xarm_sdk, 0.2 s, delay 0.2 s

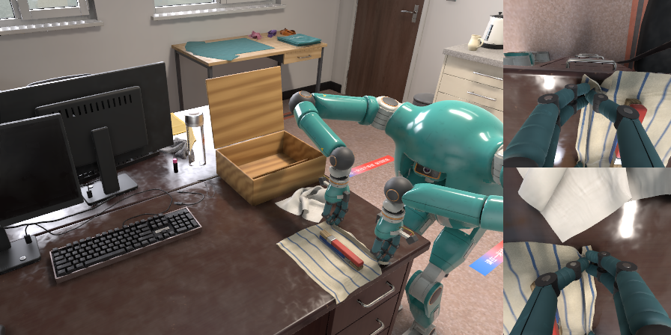R 465 -84 19, 0 0 -100, -100 -2 0, 0, tips 0 -6 145, 12 5 147, -12 4 147. L 467 120 20, 1 0 -100, 100 0 1, 0, tips 0 6 145, 12 -4 146, -12 -5 147. Base. Camera 1247 599 810, -48 -72 -51, -83 55 1
right.set_servo_cartesian([464.7, -84.0, 18.7, 179.9, -0.2, -89.1])
right.set_gripper_position(0)
right.move_thumb(0.0, -6.0, 145.5)
right.move_index(11.5, 5.4, 146.7)
right.move_middle(-11.5, 4.2, 146.7)
left.set_servo_cartesian([466.7, 119.7, 19.8, 179.6, 0.2, 90.2])
left.set_gripper_position(0)
left.move_thumb(0.0, 5.8, 145.3)
left.move_index(11.5, -3.7, 146.1)
left.move_middle(-11.5, -4.5, 146.5)
base.move(0.0, 0.0, 0.0)

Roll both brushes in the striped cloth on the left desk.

right.set_servo_cartesian([462.3, -84.4, 18.8, 179.8, -0.2, -89.1])
right.move_thumb(0.0, 10.7, 137.0)
right.move_index(11.5, -7.9, 141.0)
right.move_middle(-11.5, -8.7, 141.0)
left.set_servo_cartesian([463.2, 120.1, 19.3, 179.7, 0.2, 90.2])
left.move_thumb(0.0, -10.0, 137.2)
left.move_index(11.5, 7.7, 139.9)
left.move_middle(-11.5, 8.5, 140.2)
